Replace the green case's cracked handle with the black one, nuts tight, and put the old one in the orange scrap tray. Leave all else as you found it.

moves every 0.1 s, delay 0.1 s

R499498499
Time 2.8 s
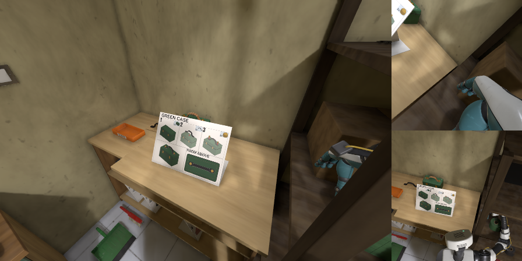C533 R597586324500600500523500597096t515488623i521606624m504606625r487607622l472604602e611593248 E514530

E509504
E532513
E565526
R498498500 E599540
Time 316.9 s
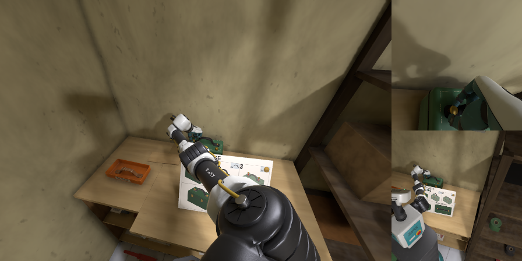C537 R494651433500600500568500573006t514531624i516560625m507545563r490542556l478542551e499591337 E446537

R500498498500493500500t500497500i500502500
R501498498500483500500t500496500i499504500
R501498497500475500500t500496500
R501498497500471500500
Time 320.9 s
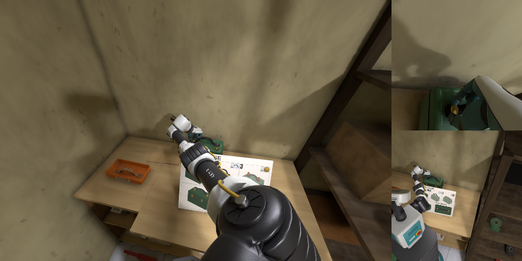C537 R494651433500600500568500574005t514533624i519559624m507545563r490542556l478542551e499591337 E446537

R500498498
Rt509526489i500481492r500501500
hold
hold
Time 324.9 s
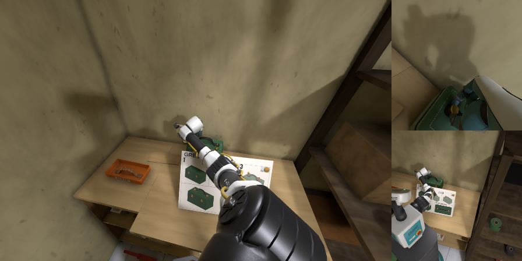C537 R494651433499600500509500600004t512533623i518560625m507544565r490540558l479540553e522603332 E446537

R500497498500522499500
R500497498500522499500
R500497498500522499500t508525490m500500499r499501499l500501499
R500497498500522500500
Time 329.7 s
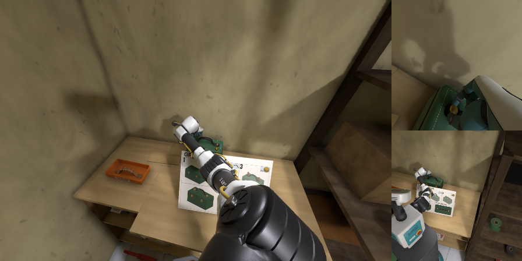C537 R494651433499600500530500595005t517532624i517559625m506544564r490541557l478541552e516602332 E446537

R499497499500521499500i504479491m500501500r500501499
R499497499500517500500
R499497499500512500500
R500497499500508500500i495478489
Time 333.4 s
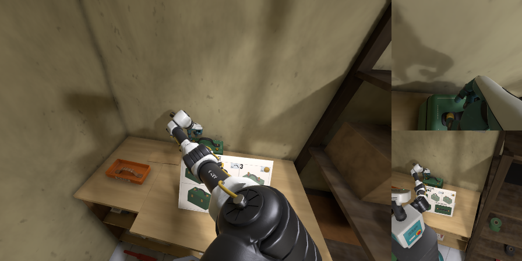C537 R494645433500600500563500577019t515524624i515571626m506544574r490540566l479539559e504594336 E446537

R501495496500474500500
R500495497500474500500
R500495497500476500500
R500496497500484500500
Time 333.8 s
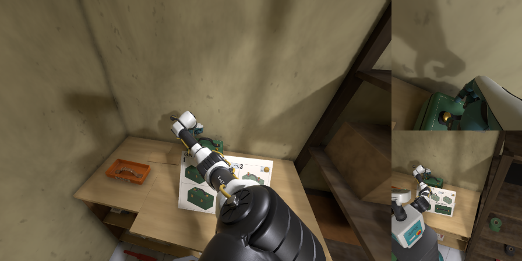C537 R494644433500600500535500594019t515524624i515571626m506544574r490540566l479539559e516601334 E446537

hold
R500498498500498501500
hold
R500498499
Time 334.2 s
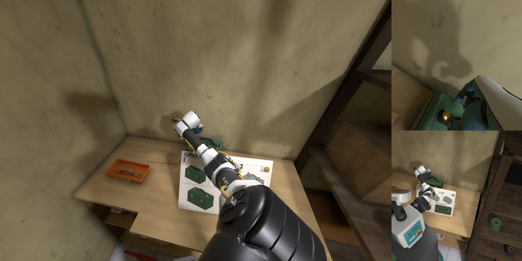C537 R494644432500600500521500598019t515524624i515571626m506544574r490540566l479539559e521602333 E446537

hold
hold
R500506496
R499514494500498499500
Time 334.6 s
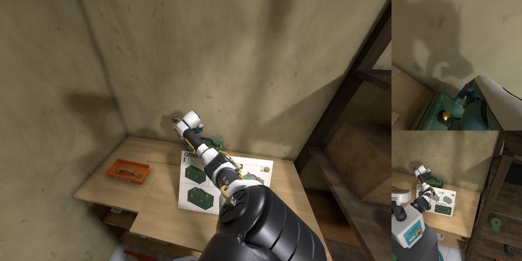C537 R494644433499600500520500598019t515524624i515571626m506544574r490540566l479539559e521601333 E446537

R499518493
R499513494501498500500
R500507495
R500502497
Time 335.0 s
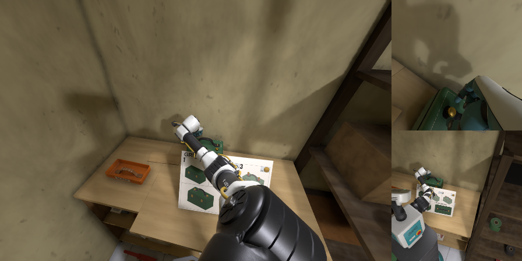C537 R494650431500600500518500598019t515524624i515571626m506544574r490540566l479539559e522604332 E446537

R500498498500500500500
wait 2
Rt500502500i500497500
R500498499500497500500t501511498i502489498m500500498r500500498l500500499
R500498499500486500500t500504499i500496499m499500500r499500500l501500500
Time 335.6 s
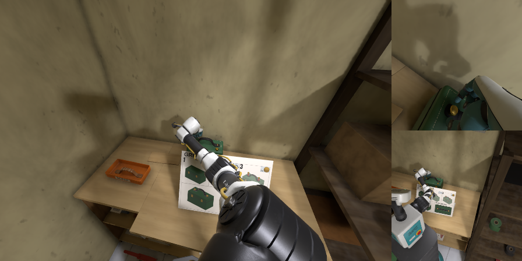C537 R494651431500600500518500598018t515524624i515571626m506544574r490540566l479539559e522604331 E446537

R500499498500473500500t501513497i502487497m500500498r500500498l501500498
R501498498500465500500t500496501i499506501m500500501r500500501l500500501
R501498498500464500500t499495502i499506502l500500501
R501498499501476500500t499492502
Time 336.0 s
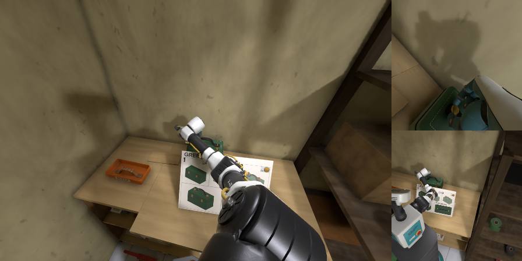C537 R494651431500600500489500599007t516532623i516563624m506544573r490540565l479539558e529603332 E446537

Rt499497501m500500501
hold
hold
hold
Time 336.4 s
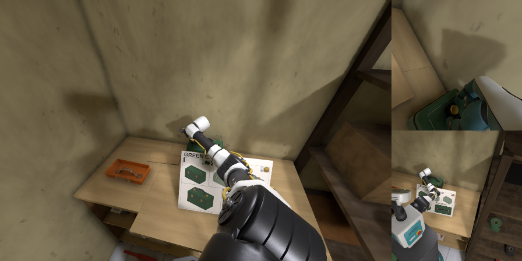C537 R494651431501600501468499595017t515525625i515570626m506544574r490540566l479539560e533601332 E446537

Rt500508500i500493500
hold
Ri500492500
Rt500502499i500497499
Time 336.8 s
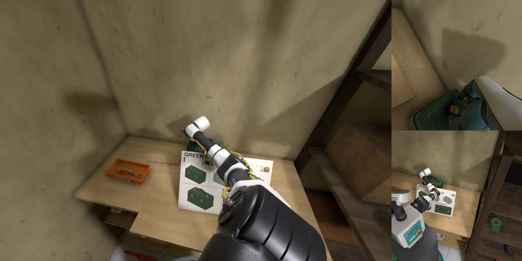C537 R494651431500600501468500595009t515530625i515565627m506544574r490540566l479539560e533601332 E446537

Rt501509497i502491497m500500499r500500499l500500499
R500498498500501500500t502516494i503484494m500500497r500500497l500500497
Rt502522492i503480492l501500497
R500498498500502500500m500500497r500500497
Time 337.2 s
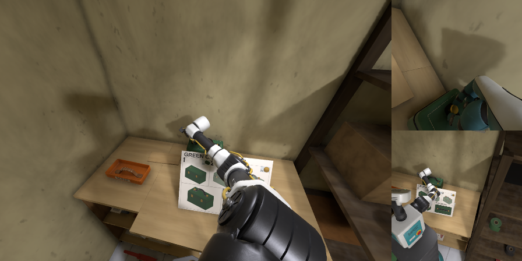C537 R494651431500600501469500595005t515532624i516561626m506544573r490540564l478539558e533601332 E446537

R500498498500508500500t500512497i502487496m500500497r500500497l501501498
R499498499500516500500m500500497l501500498
R499498499500520500500t501512497m500500497r500500497l500500498
R500498499500521500500m500500497r500500497l500500498
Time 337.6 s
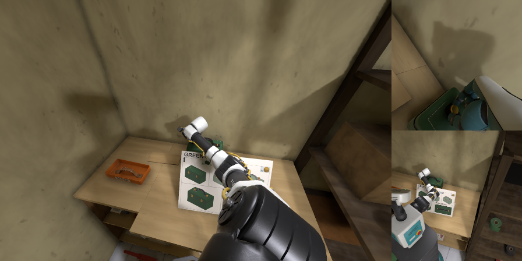C537 R494651431500600500483500598005t513532624i515561625m507544569r490540561l479540555e531603332 E446537

R501497498500522500500t504513496m500500497l500500498
R500498498500522500500m500500497r500501497l500501498
R500498498500522500500
R500497498500522500500m500500497l500501499
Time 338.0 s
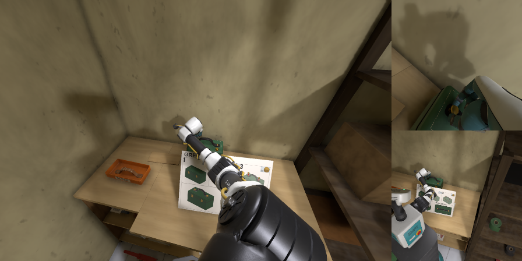C537 R494651431500600500512500599005t513532624i515560625m507544566r490541558l479540553e525604331 E446537

R500497498500522499500r499501499l500501499
R500497499500522499500t505513496m500501498
R500497498500522499500t505516495i502486495r499501499l500501499
R501497498501520500500t506519494i503483494r500501499
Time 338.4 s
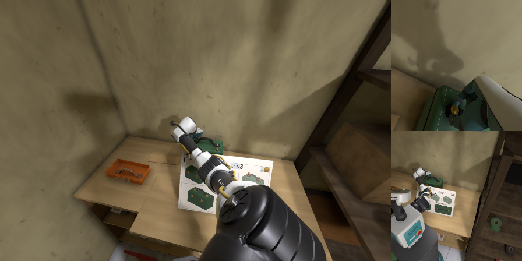C537 R494651431500600500540500592006t513532624i516560625m507545563r490542557l478541552e515603332 E446537

R500497498501516500500t506521493i503481493
R501498498500511500500t508524491i504478491
R501498498500508500500t509527490i504477490r500501500
R501498497500508500500t510528489i504476489
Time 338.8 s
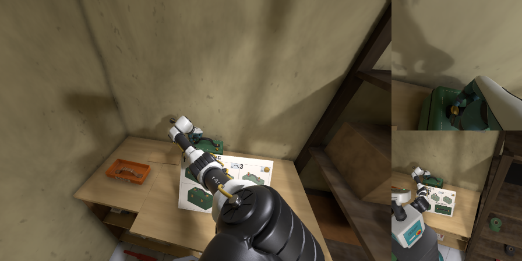C537 R494651431500600500557500582005t511532624i517559625m507545563r490542556l478542551e508600333 E446537

R500498498500508500500
R500498498499507500500t511528488
R500498498500504500500
R500498498500502500500t512527489
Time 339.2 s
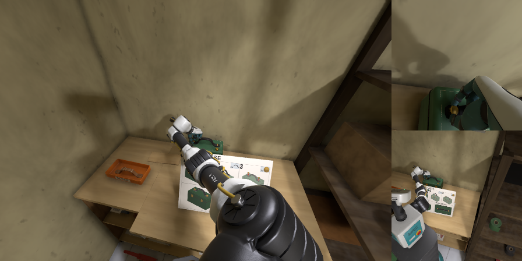C537 R494651431500600500565500576004t511533624i519559625m507545563r490543556l478542551e504597334 E446537

hold
hold
Rt510521492i500480491
R500498499500497500500t503507498i499494498
R500498499500485500500t500499500i500501500
